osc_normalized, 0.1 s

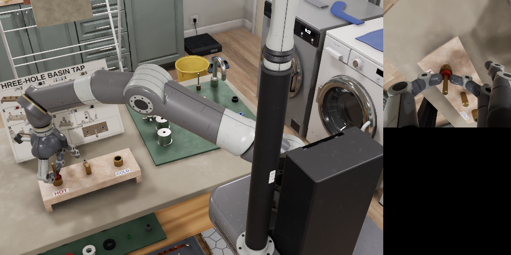R 548 520 100, -2 1 -100, 80 -60 -2, 14, tips 0 -22 159, 30 94 176, 0 15 161, -30 103 173. Base. Camera -552 558 1054, 71 -35 -61, -45 -89 -2

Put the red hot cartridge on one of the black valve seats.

[0.000, 0.000, 0.000, 0.000, 0.000, 0.000, 0.73, 0.000, -0.014, -0.001, 0.000, 0.000, 0.000, 0.000, 0.013, 0.001, 0.000, -0.026, 0.009, 0.000, 0.000, 0.000]
